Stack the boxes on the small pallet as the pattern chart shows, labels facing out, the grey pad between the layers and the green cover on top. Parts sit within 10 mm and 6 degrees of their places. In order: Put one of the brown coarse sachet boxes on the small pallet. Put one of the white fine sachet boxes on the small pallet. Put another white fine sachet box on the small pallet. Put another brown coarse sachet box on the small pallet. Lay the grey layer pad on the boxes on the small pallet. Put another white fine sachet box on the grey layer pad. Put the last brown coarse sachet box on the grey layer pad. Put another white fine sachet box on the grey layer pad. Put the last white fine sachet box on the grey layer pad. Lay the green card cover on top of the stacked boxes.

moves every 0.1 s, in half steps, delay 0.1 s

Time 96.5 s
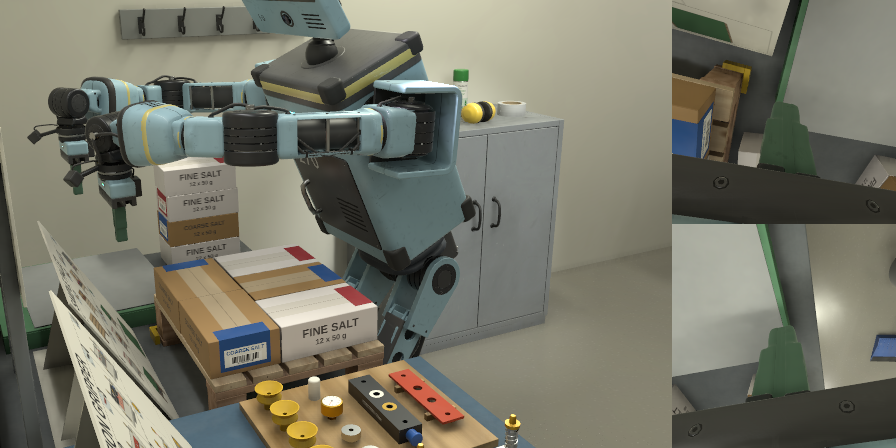C518 R343623691501600498450502586000e388574753 L393623605499600503450497586000e464564573

R502542500 L498540498
R502568502 L500566496498502500500
R502584502500502500500e502522502 L500582496
R502592502 L500592496500502500500e500544504
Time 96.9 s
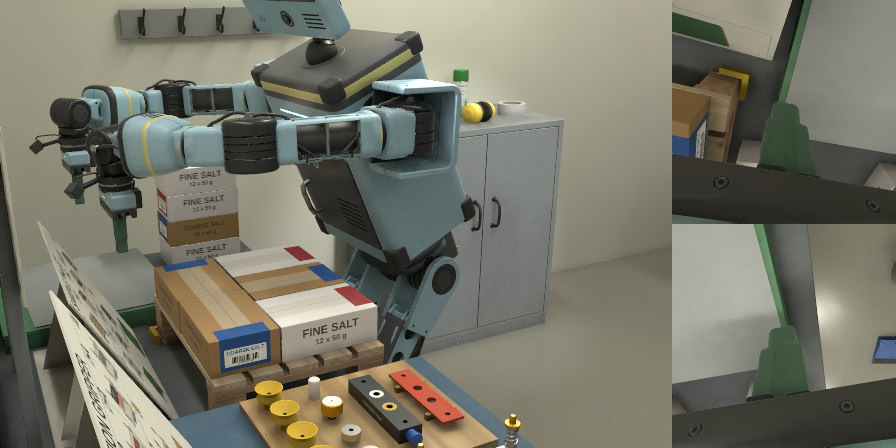C518 R343631691501600498450502586000e389577754 L393631605499600502450498587000e464568573

R502586502 L500588496e499542508
R504570502 L500568496500502502500e499534506
R502548502500502500500 L500548498
R500524500 L500522498
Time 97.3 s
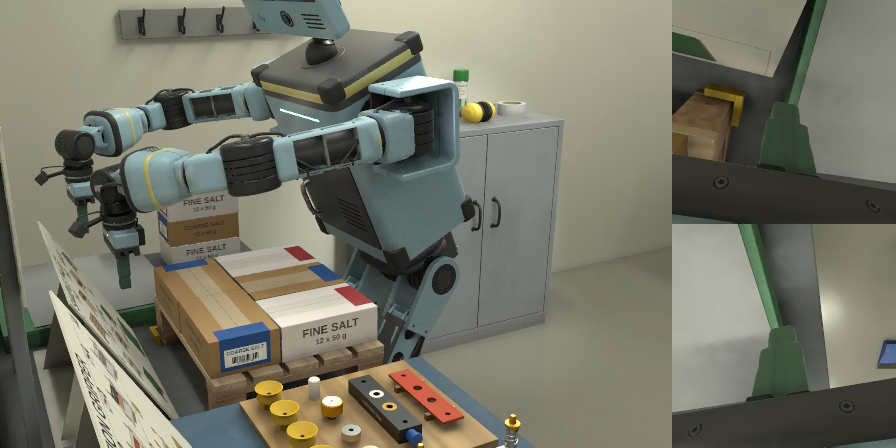C518 R344649691501600498450502587000e389582753 L393649604499600502451497587000e463577575

R500506500
hold
hold
R504518498 L498518504
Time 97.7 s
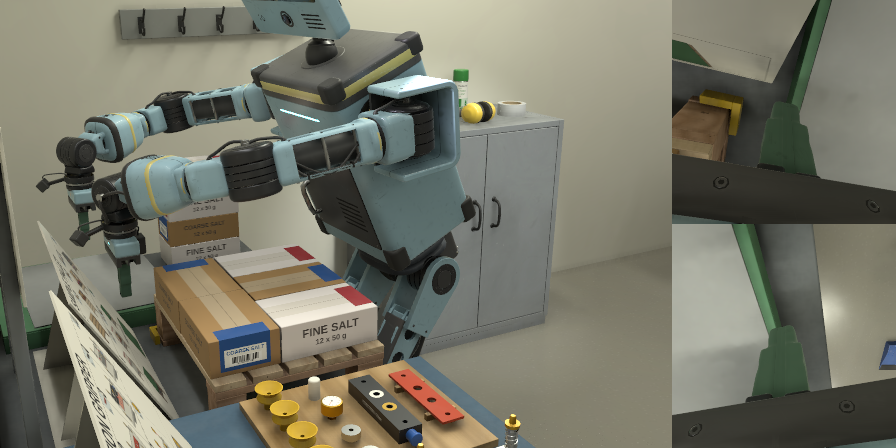C518 R344652691501600498451502587000e389583752 L393652604498600502452497587000e463579575

R505534493 L497534506
R505540493 L497542508500500498500
R501536494 L497536506
R502528498 L498528504
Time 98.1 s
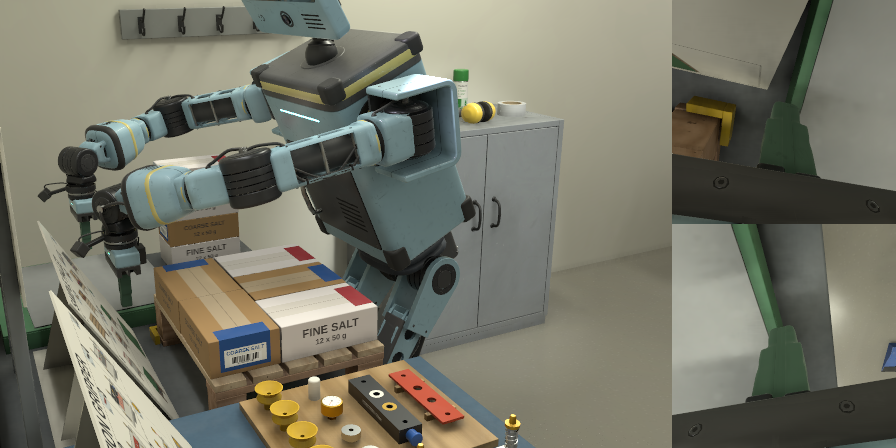C518 R345659690501600498451502587000e389586751 L392659605499600502452498587000e463583577

R502516500 L500518502
R500508500
L500502500
hold
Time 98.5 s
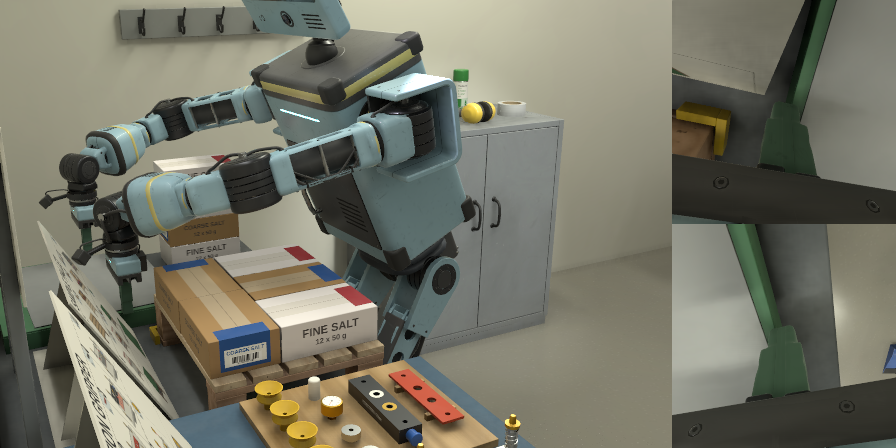C518 R345662690501600498451502587000e389588750 L392662605499600502451498587000e462585579

R500502500
hold
L500502500
L500504500
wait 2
R503502494 L497504506
R507502487 L493502511
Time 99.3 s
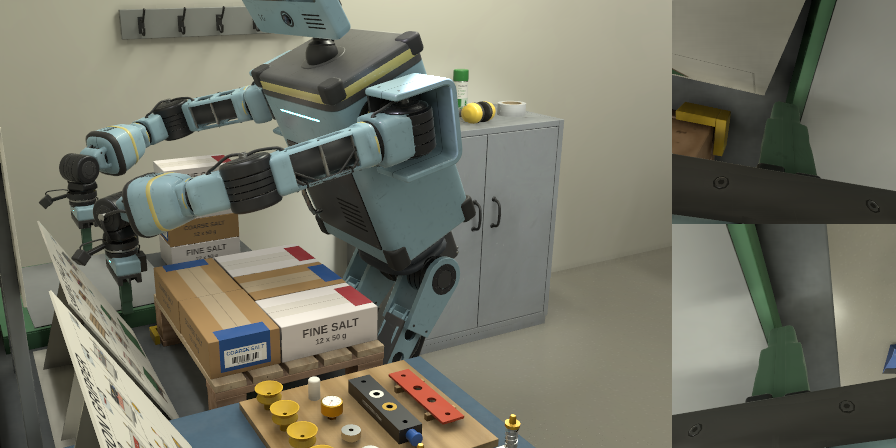C518 R345662690501600498451502587000e389588750 L392662605499600502451498587000e462586579

R508502483 L492502515
R508502485 L492502515
hold
R507502487
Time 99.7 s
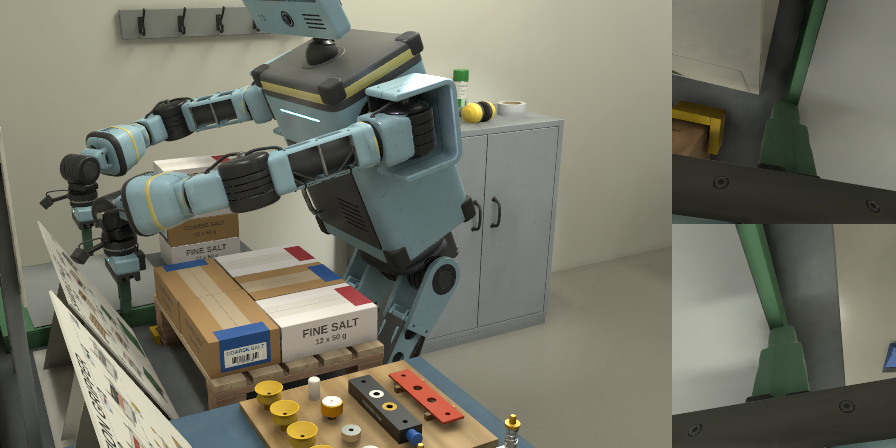C518 R346662689500600499452501588000e389588749 L391662606500600501451499587000e461586581

hold
hold
R507480487 L496480515
R507452487 L496452515e499468490
R506414485 L493416513e498448486
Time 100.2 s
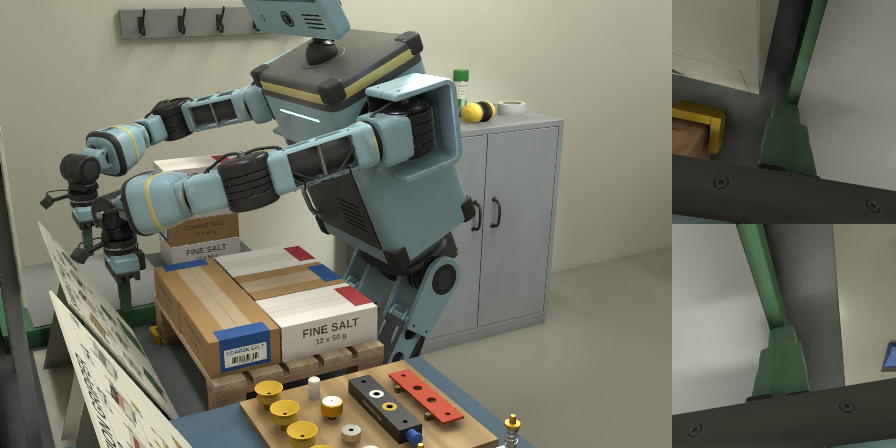C518 R346661689500600500452500588000e389588750 L391661606500600500451500587000e461585581

R507390487 L496392515e500440484
R507380487 L496380515e504436483
R507378487 L496378515e503436490
R507376487 L496376515e504436496
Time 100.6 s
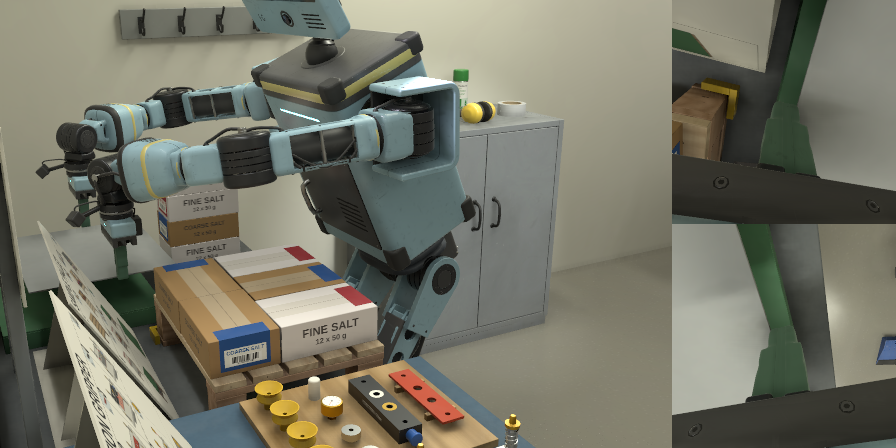C518 R346640689500600500452500588000e389580752 L391641606500600500451500587000e461573577

R507376487 L498376514
R509376487 L498376514
R510380485e494454487 L499378512504502502500
R520384480 L509382507
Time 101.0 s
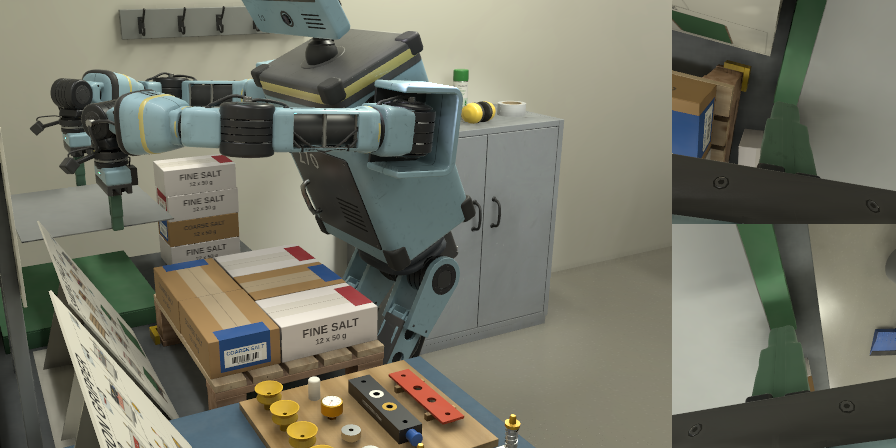C518 R346614689500600500452500588000e388571752 L391614606500600500451500587000e462559577

R535396468494498497500 L524396495
R564434446 L551436472e542464447
R592472425 L577474451e565478416
R607494415496500498500 L590496442
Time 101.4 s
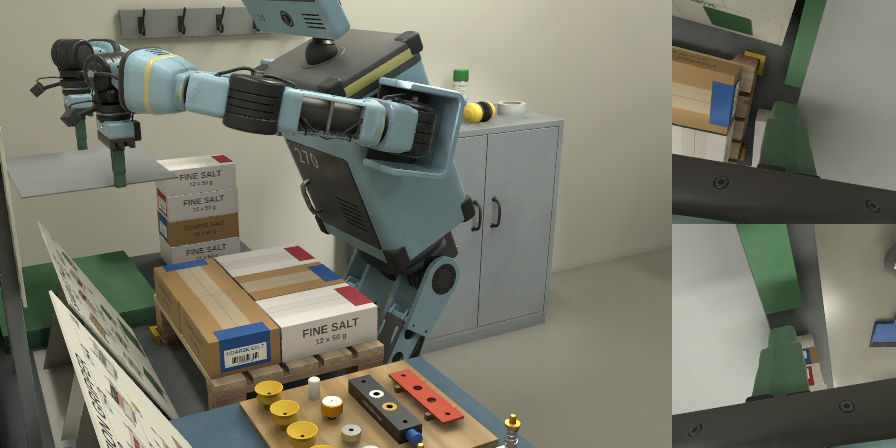C518 R352594685501600499452501588000e387563749 L397594602500600500451500587000e468549572

R607498415e492492469 L592498441
R607502417e492486461 L592500443504504502500
R608502419e491478453 L592500445
R610504419e491478441 L592504443
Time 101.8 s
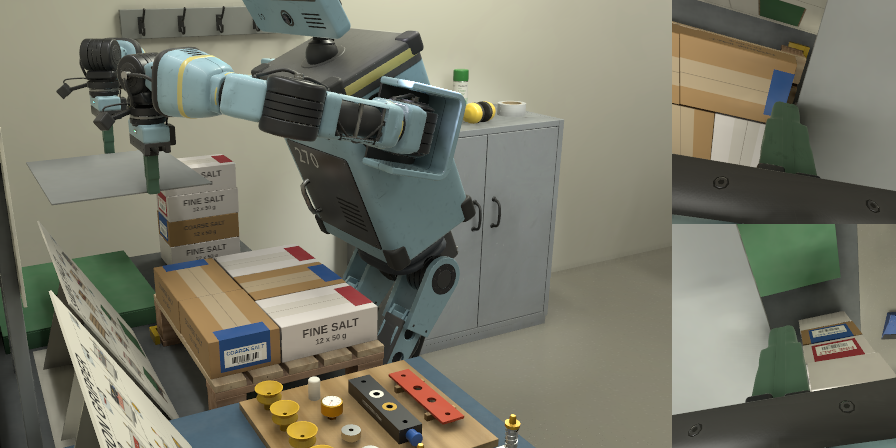C518 R373593669499600500453500588000e385562742 L418594587499600499451500587000e486548552

R609500417493500495500 L592500441
R609498417 L592498441
R610506419 L592506443
R610502419 L590502442
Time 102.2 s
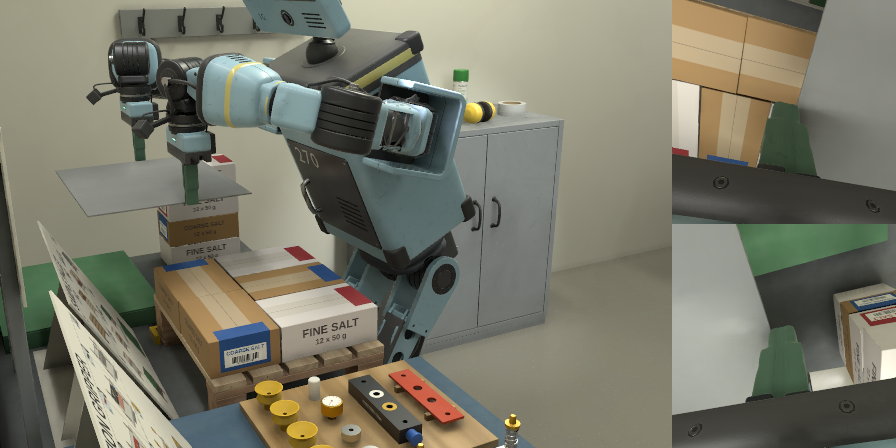C518 R394595655500600500453500588000e383558729 L439595572500600500452500588000e508551540

R610500419496500496500e507486403 L590502442506504501500
R609500417e515480400 L590502442e609516486
R607500417 L592502441
R608500419 L590500444
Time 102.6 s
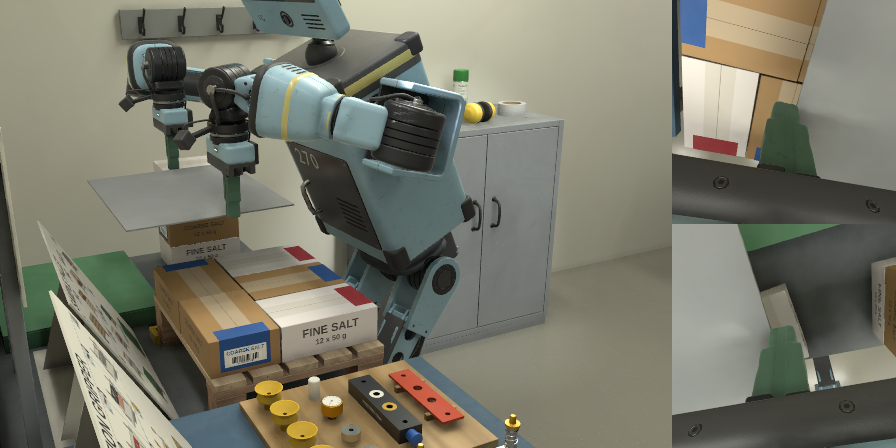C518 R416595640500600501454499589000e385555708 L460596556500600500453500588000e532556535

R610504419 L590504444504502502500
R610502419 L590502442
R606506420 L588508444
R587534432e542508425 L572538456
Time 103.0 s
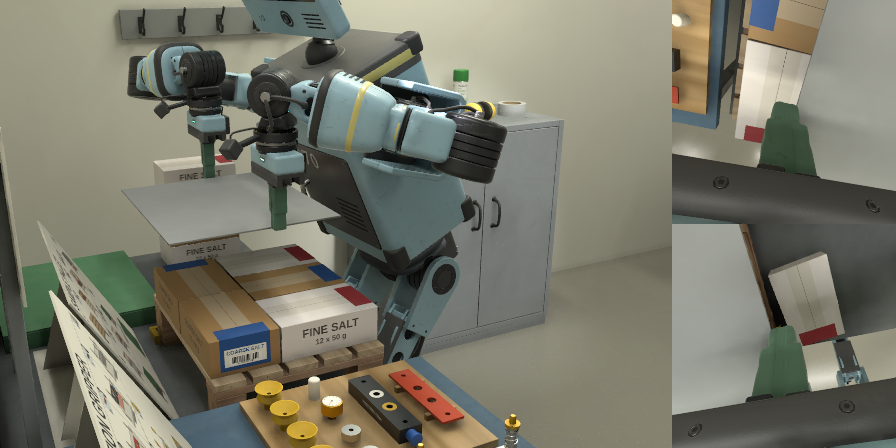C518 R439596623499600501453499588000e396553681 L483596539500600500453500588000e560562538

R565570448493502495500e528530447 L547572473
R537596468e513550468 L519596492
R516602480e499572488 L501604506
R508584485 L495586513
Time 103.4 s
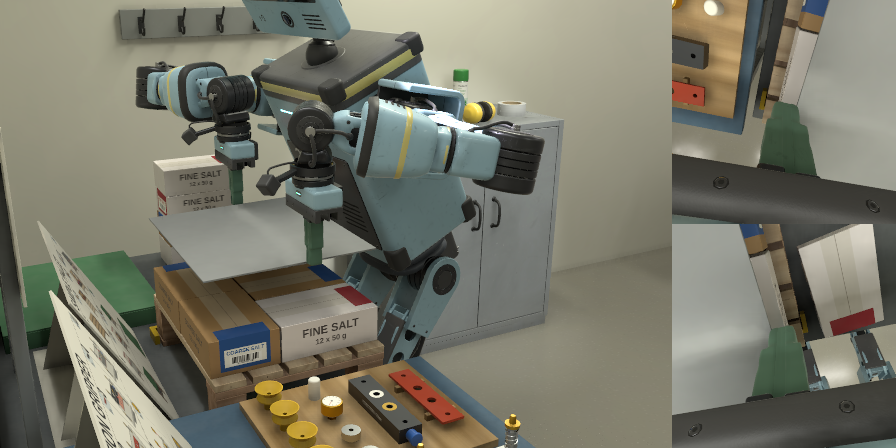C518 R450610616500600501454499589000e399558674 L493610532500600500453500588000e568567541

R507558487 L493562513
R509528487 L493532513504502504500
hold
hold
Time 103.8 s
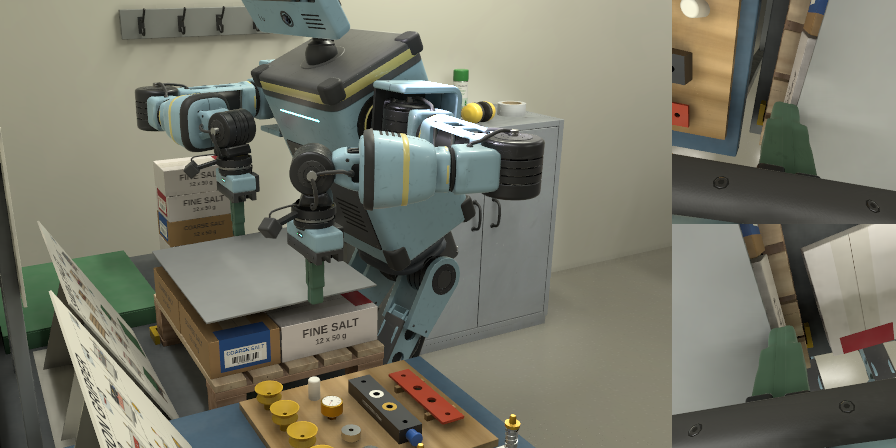C518 R450624616500600501454499589000e399568673 L493623532500600500453500588000e569569541

hold
R507510489492500499500 L494516517504502504500
R507524489 L494530517505502506500
R507532489492498499500 L496538517
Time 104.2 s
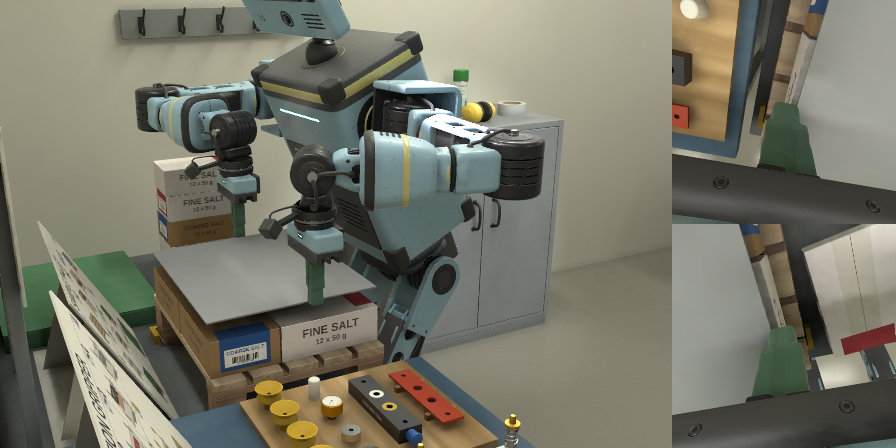C518 R450625616500600500454500589000e399568673 L493625532500600499453501588000e570569541

R507532489 L494536515
R507522489494500499500 L494528515
R507510487 L493514513
R507502487 L493506513
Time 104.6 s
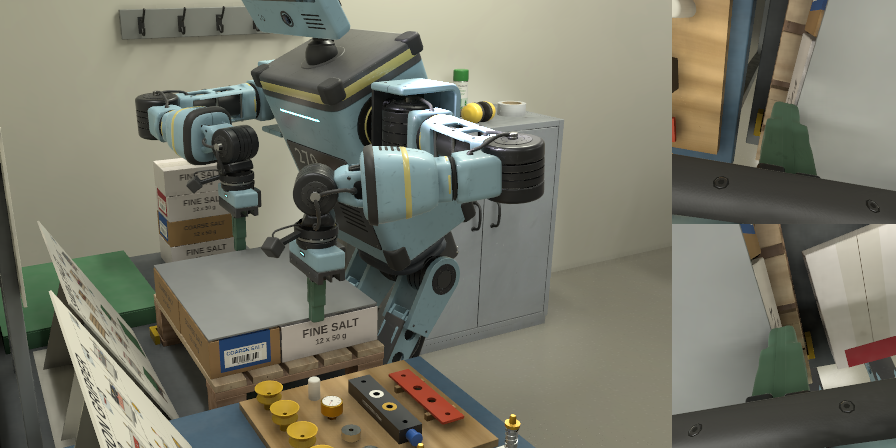C518 R450632616499600500454500589000e399572673 L494632533499600499453500588000e570570542

hold
hold
R504500496 L498504504
R498496504 L504500496
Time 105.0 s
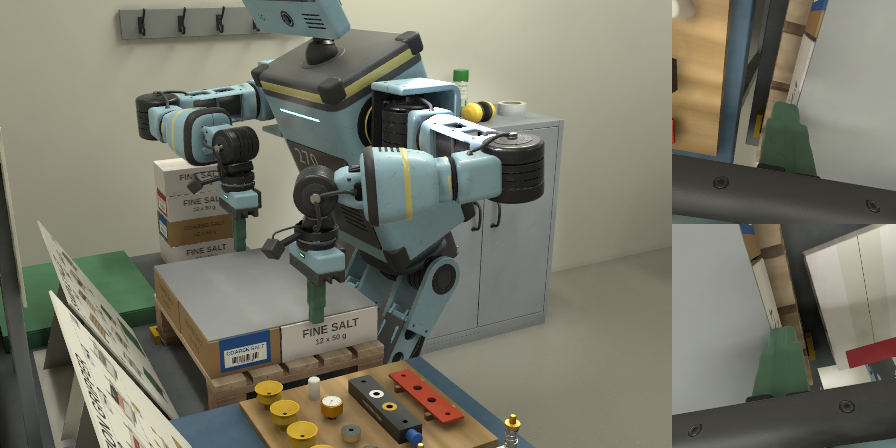C518 R450632616499600499454500589000e398572674 L494632532498600500454499589000e570570542

R493482513 L507486487
R490462517 L510464483
R494432515 L507428487
R497408508500500498500e495446511 L503402494
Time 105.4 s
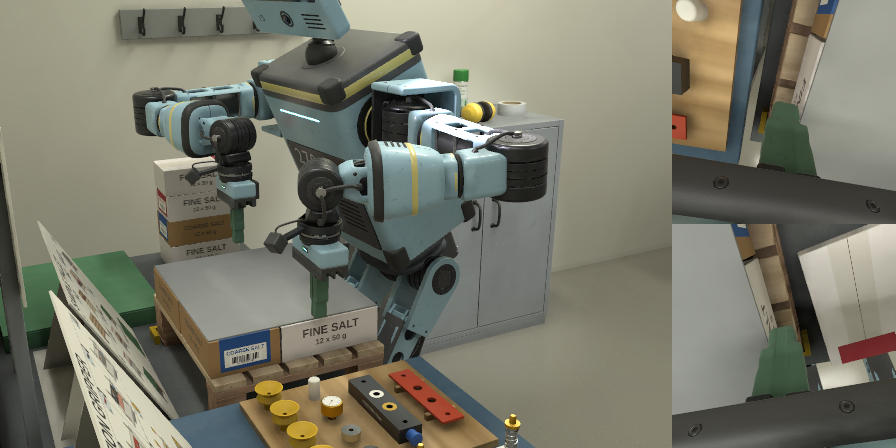C518 R448624619500600497454503589000e396568677 L495624530498600501454498589000e572569542

R499396506502502498500 L496390498500502498500
R499400508502506498500 L482396502502506498500
R504432514500516496500e500476504 L441430513504516498500e435476473
R506468517498526496500e494478515 L402466527504526500500
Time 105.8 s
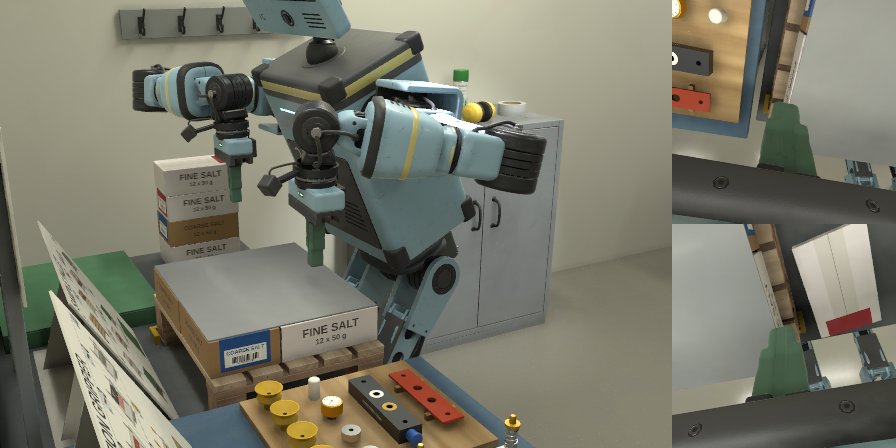C518 R448605621501600497457503590000e396559679 L492604530498600502457497590000e569566541

R502490516496532498500 L383486535504532500500
R502492514496534498500 L380494542504534502500
R501494508496534498500 L383496547504534502500
R496494504496534498500 L387494553504534502500e389478496
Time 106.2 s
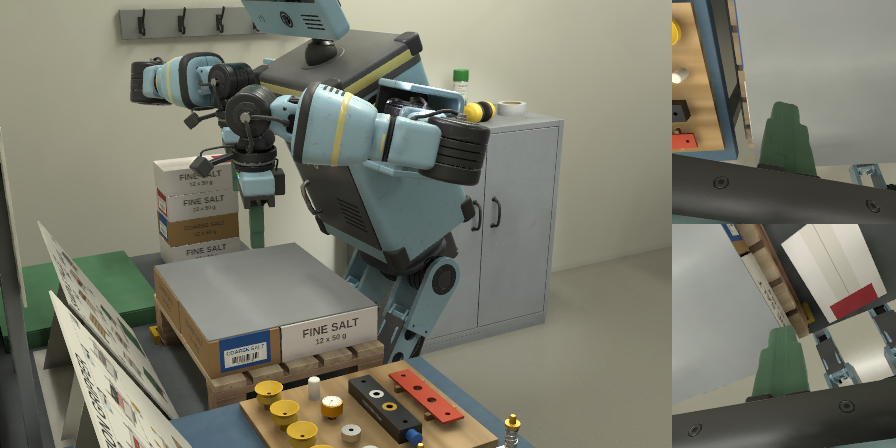C518 R449602624501600494480507598000e395555682 L467601538499600506480494598000e546561535

R492494501496534498500 L390494557504534502500
R490494499496534498500 L390492559504534502500
R485494494496534500500 L395496564504536500500
R479492490496536500500 L397494568504536500500
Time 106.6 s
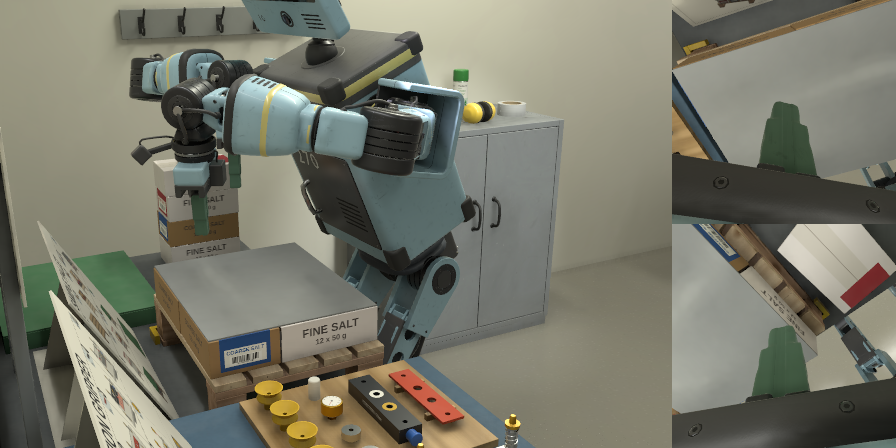C518 R447600624499599490506510599000e394553684 L443600550501600510506490599000e521558536

R475492489496536500500 L403494569504536500500e394488540
R471494489496534500500 L411494568504534502500e406490543
R475496491496526500500 L434494556504526502500e426492539
R483498494498518500500 L458500537502518500500
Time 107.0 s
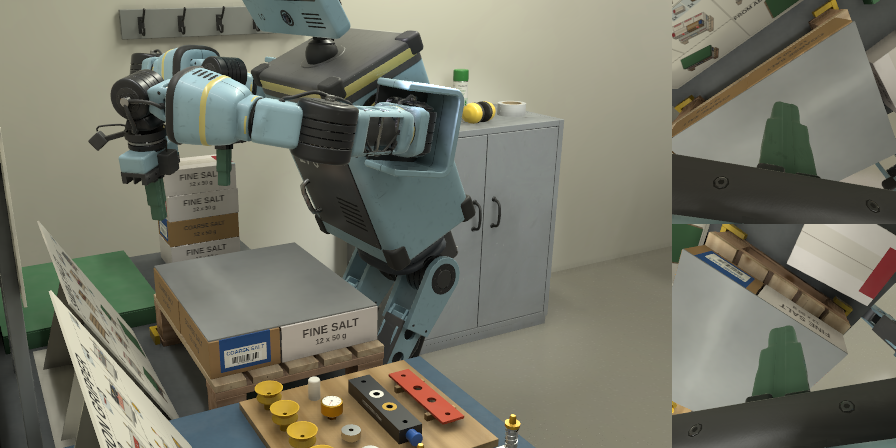C518 R442599622496599488531513594000e393551686 L423599565505599512531487594000e497555544

R491494493498510500500 L478494517500510502500
hold
hold
hold
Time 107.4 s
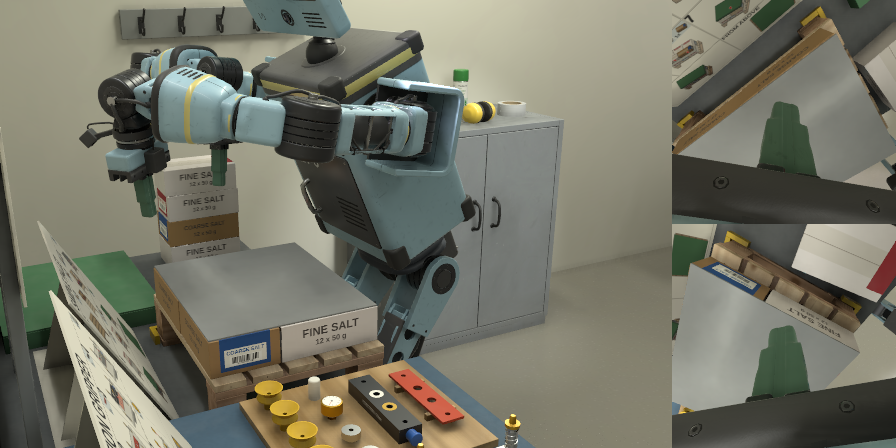C518 R440599621495599487537514592000e393551687 L419598568505599512537486592000e490555548

B500500499
B499498494
B496494484
B493490471
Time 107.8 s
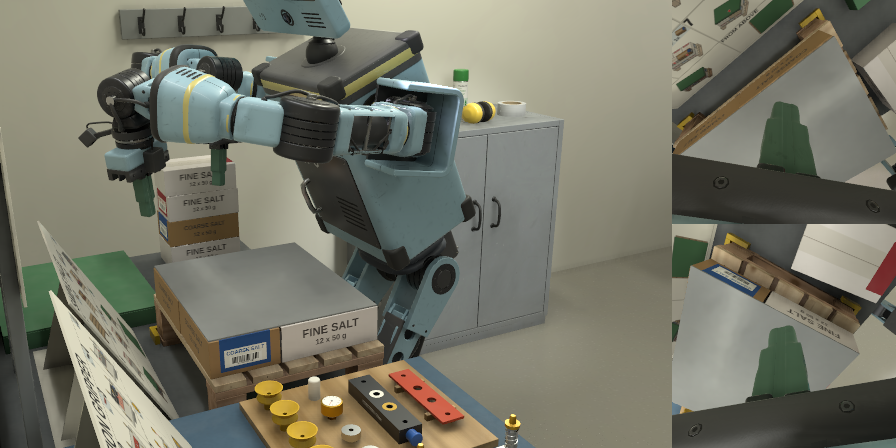C518 R439599622495599487538514591000e393551688 L417598570505599512538486591000e490555548

B490486459
B488482449
B486479441
R500500502 B484477433
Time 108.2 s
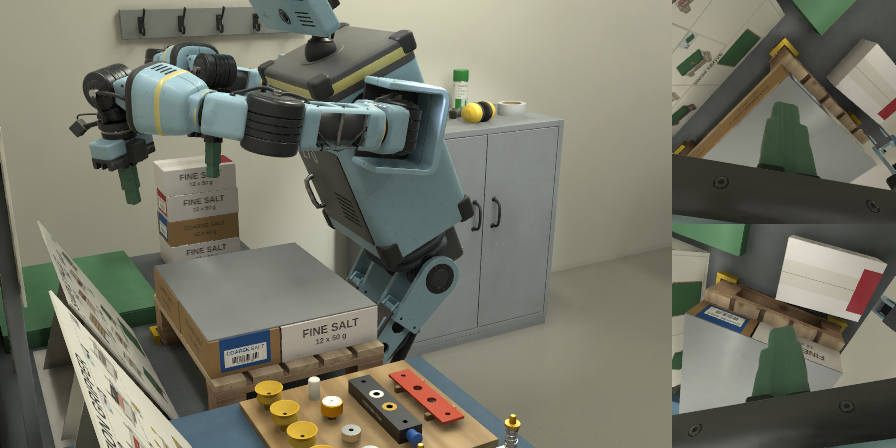C518 R433599640493599488550514586000e395551708 L404598592507599512550486585000e475555559

B483475428
B482474424
B481474423
B481475423
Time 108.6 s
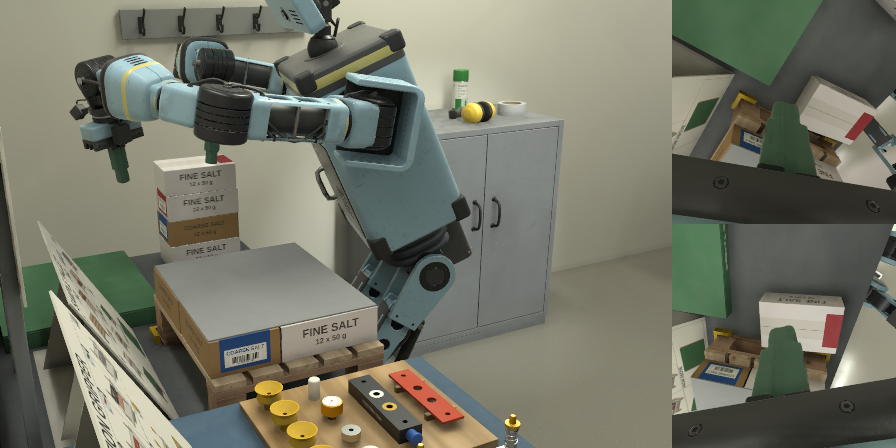C518 R428599672491599489568514572000e405551746 L389598631510599510568486572000e451555582

B482475426
B483476431
B485478437
B487481444
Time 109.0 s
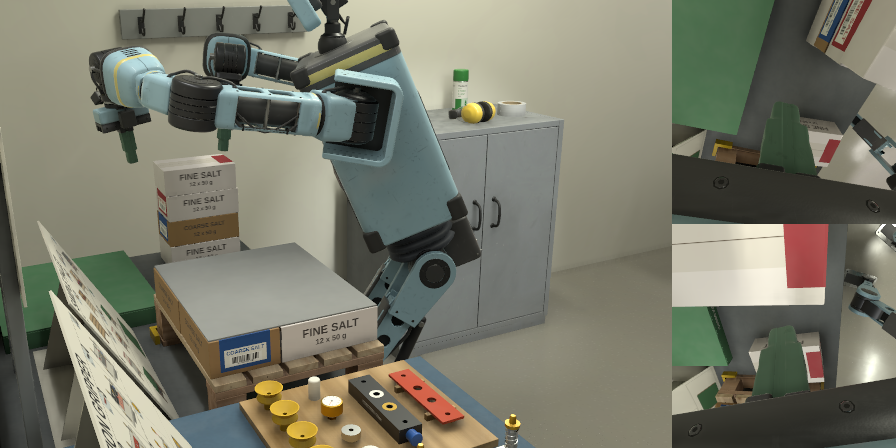C518 R430599704489599492582514556000e425551781 L383598672511599507582487556000e433555612

B489484453
B492488464
B495492476
B497496488
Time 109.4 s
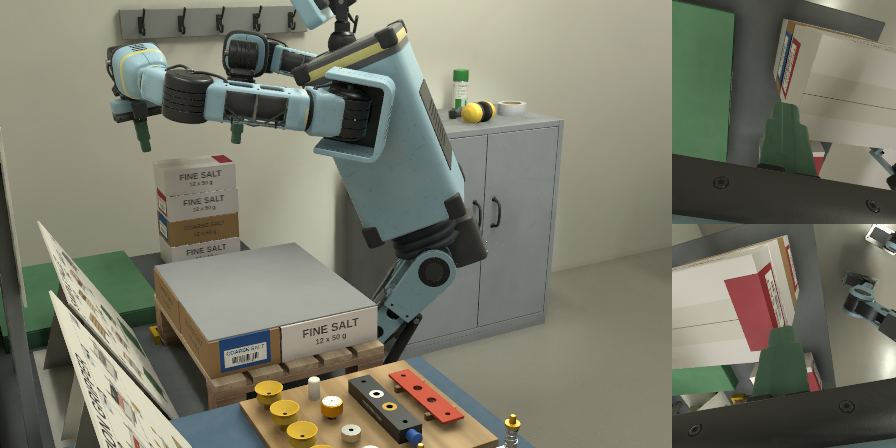C518 R435599724487599493589514544000e443551804 L384598698512599505589487544000e424555635

hold
hold
hold
hold
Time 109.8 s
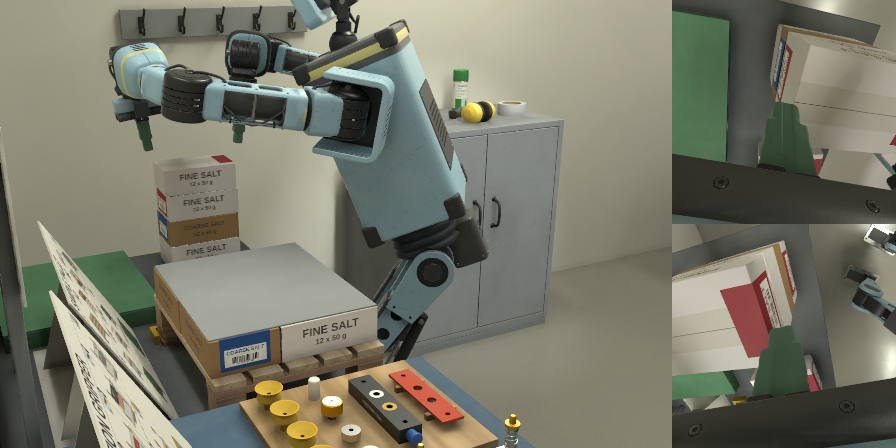C518 R435599724488599494589514544000e444551804 L384598699512599506589487544000e424555636

hold
hold
hold
R498516498500498500500 L500516496500498500500
R496532496500496500500 L501534492500496500500
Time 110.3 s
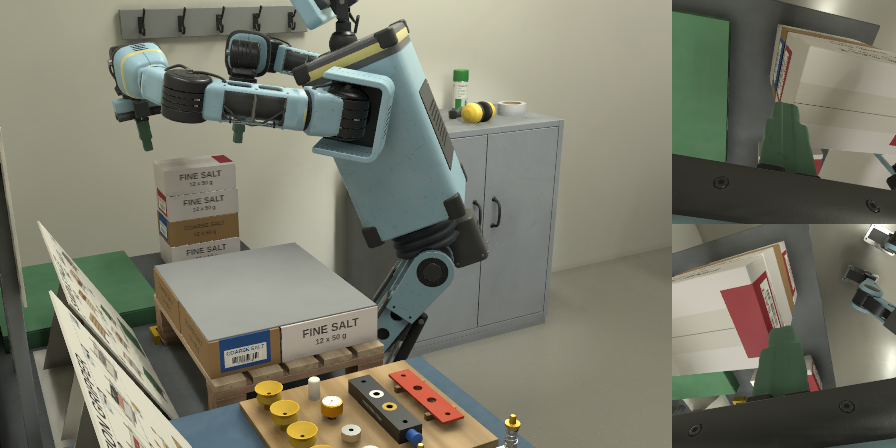C518 R435599724488599494589514544000e444551804 L384598699512599506589487544000e424555636

R493546495500496500500 L501548490500496500500
R493550495500496500500 L501550490502496500500
R491542493 L508544497
R487528493 L512528503
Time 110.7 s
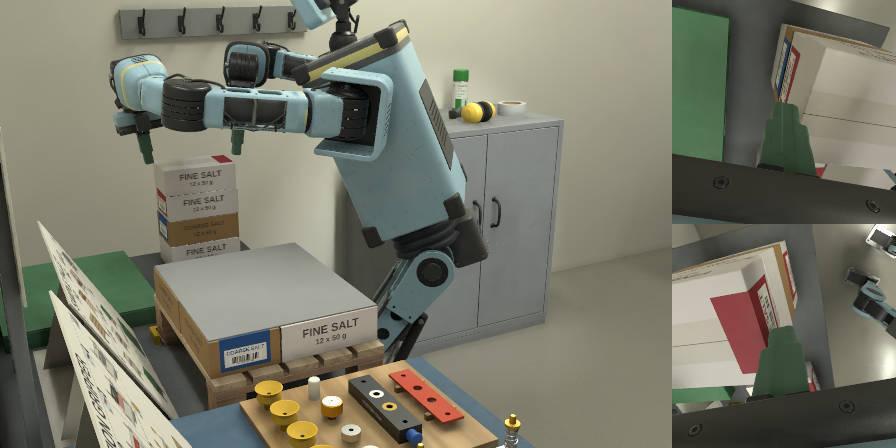C518 R434609723488599493588514546000e443557803 L385609697512599507588486546000e424561632

R485514492 L515514508
R483504492 L517504508
R483500492 L517500508
R481498490 L519500510500500498500
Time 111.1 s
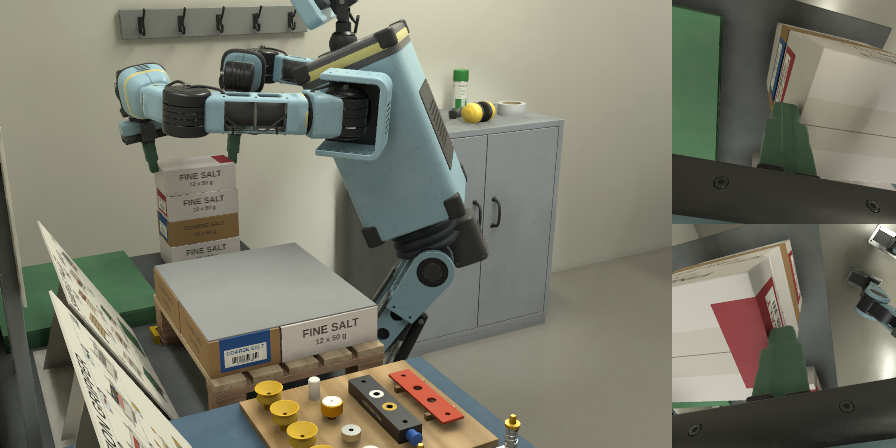C518 R431611721489599494587513547000e442559802 L387611698512599507588487546000e424562631

L517498512
hold
hold
R485478494 L515480510
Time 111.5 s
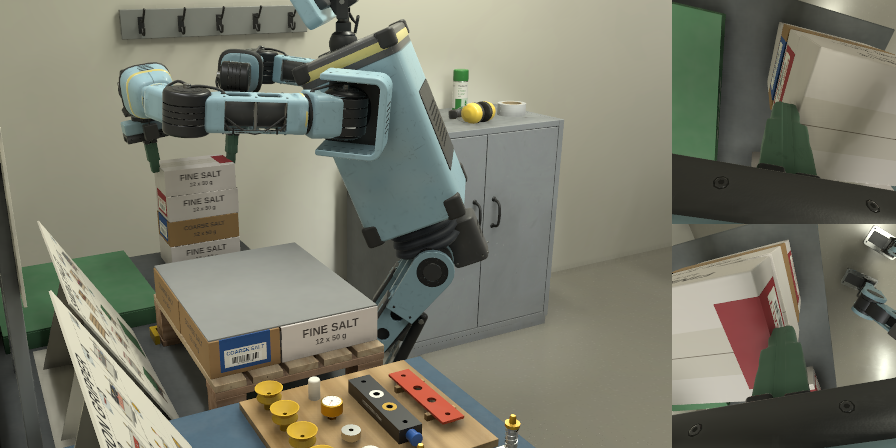C518 R430611721490599495588511547000e442559801 L388611698510599506587489547000e424562631

R484458500497496506500 L515458512501498494500e501476506
R477446527497482508500 L520446520503484494500e501468508
R468448558497468506500 L528452531503468494500
R457464579497456506500 L533470541504458496500
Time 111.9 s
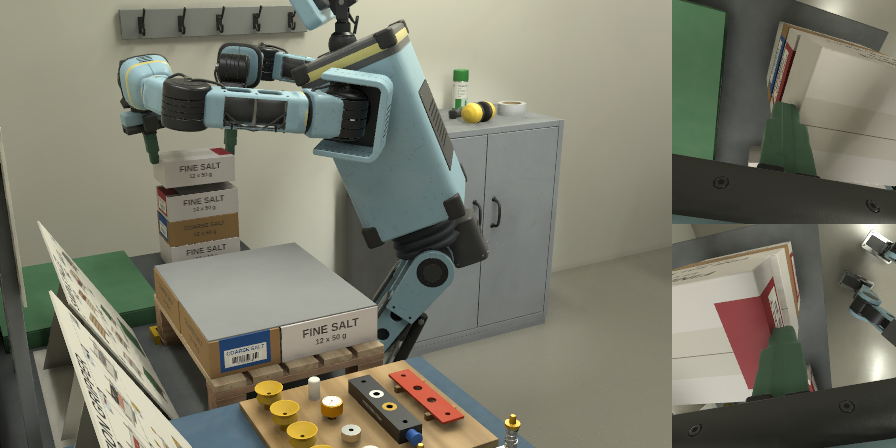C518 R430605723491599494585511552000e443556803 L388605699510599506584489553000e424558632

R451486586495450507500e532510585 L538490548504452496500
R447496582495448509500 L542500552506448495500
R446498578495446509500 L544500555508448495500
R446498573493446507500 L547500561508450495500
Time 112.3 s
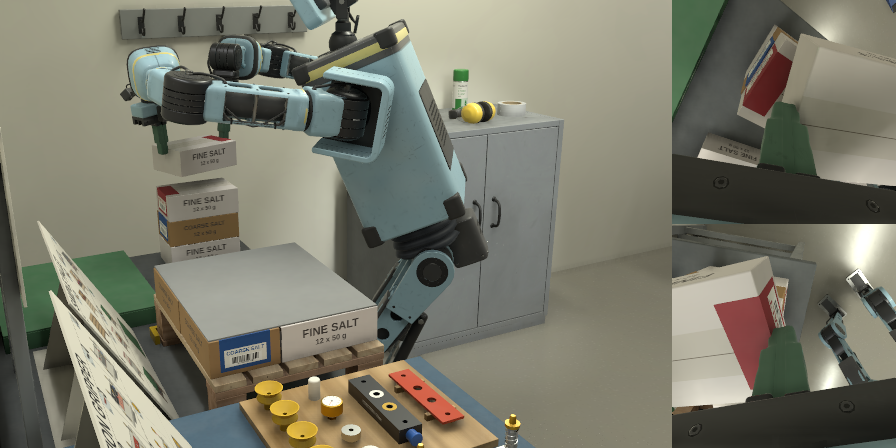C518 R422602743494600492561510579000e449558820 L392602705506599508560490580000e424555633

R447496568492446505500 L546498567508450495500e495488525
R449496562492446505500 L546498573508448495500e494484533
R448498556492446505500 L545496577508448497500
R449498550492444505500 L545496581510448499500
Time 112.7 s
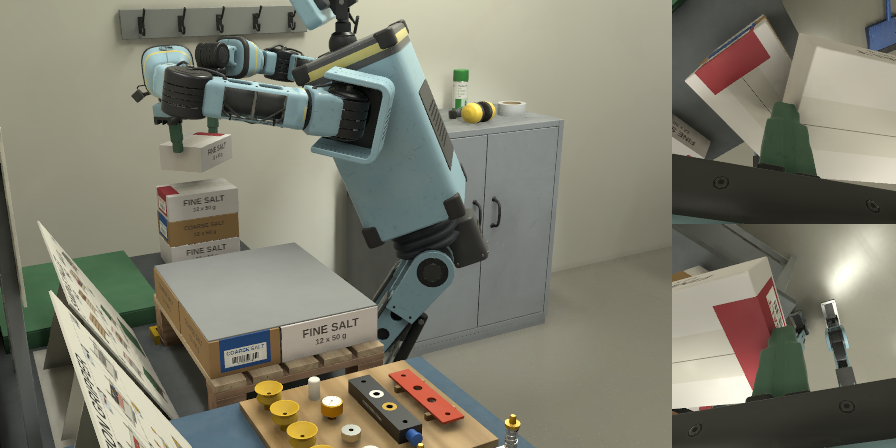C518 R412603761499599490526510596000e455562830 L400603715502599510524490597000e424553637

R451498544492444505500 L542496584510448499500
R454498539494444505500e498500496 L540498588510448499500
R456498535494444503500e495498492 L539498592508448501500
R459498531492444503500e490500487 L535496595508448501500
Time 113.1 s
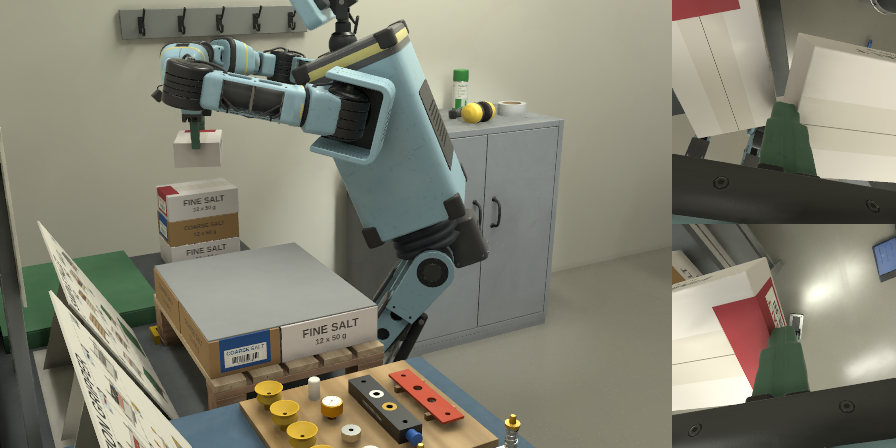C518 R401604776503599490486511598000e456563832 L408603729498599510485490598000e422550647

R463502526492444501500 L529496597510446503500
R464498522494444501500 L525492600510446503500
R470502517496446498500 L521498598508450503500
R477500509494456499500 L513496583509458505500
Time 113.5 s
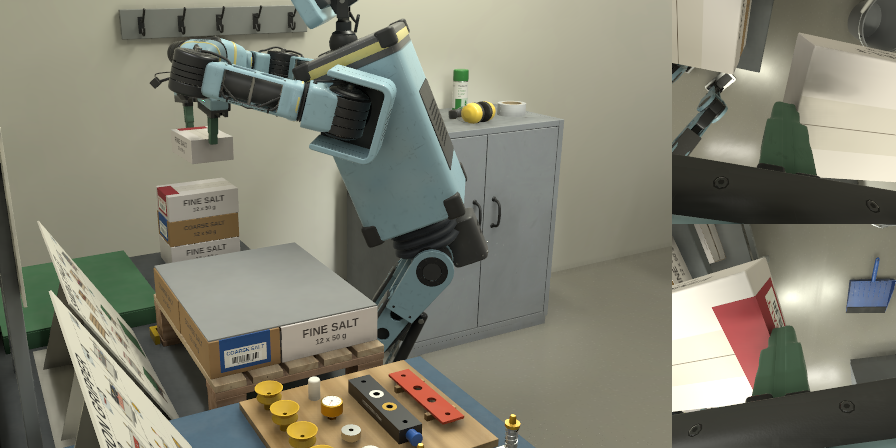C518 R390604787507599491445511583000e453563827 L417604748494600508444490582000e423547670

R490498501494468497500 L505494562509470505500e512490553
R501498492496482496500e493498491 L496492537509484505500e507490527
R506496485496492498500 L490492519
hold
